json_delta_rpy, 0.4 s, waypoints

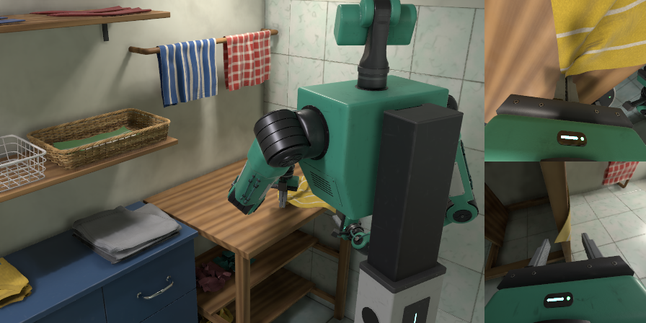R 503 -308 -20, 97 -16 17, -17 1 98, 65. L 583 -94 27, 2 2 -100, -68 -73 -3, 2. Base. Camera -817 818 894, 82 -43 -38, -46 -89 0

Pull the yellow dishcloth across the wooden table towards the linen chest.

{"right": {"position": {"x": 13.8, "y": -2.9, "z": 5.3}, "rotation": {"roll": 0.0, "pitch": 0.2, "yaw": 0.0}}, "left": {"position": {"x": 0.1, "y": 0.0, "z": -0.2}, "rotation": {"roll": 0.0, "pitch": 0.0, "yaw": 0.1}, "grip": 0.01}, "base": {"forward": 0.0, "left": 0.1, "turn_left": 0.0}}
